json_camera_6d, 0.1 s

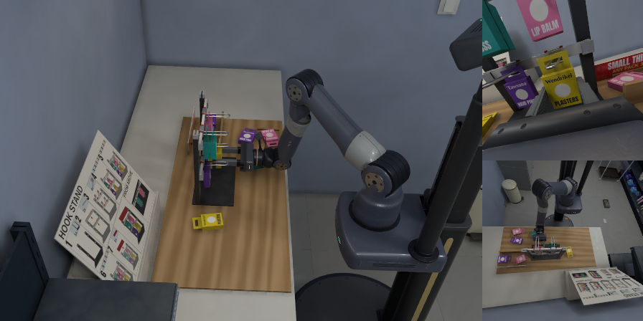R -76 -17 1852, -100 -4 0, 3 -65 76, 55. Base. Camera 1277, 3 -76 -65
{"arm": {"position": [-0.076, -0.017, 1.852], "rotation": [0.037, -0.758, -0.651, 0.025, -0.651, 0.759], "gripper": 0.055}, "base": [0.000, 0.000, 0.000]}

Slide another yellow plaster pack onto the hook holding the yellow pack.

{"arm": {"position": [-0.087, -0.015, 1.854], "rotation": [0.035, -0.759, -0.651, 0.026, -0.650, 0.759], "gripper": 0.053}, "base": [0.000, 0.000, 0.000]}
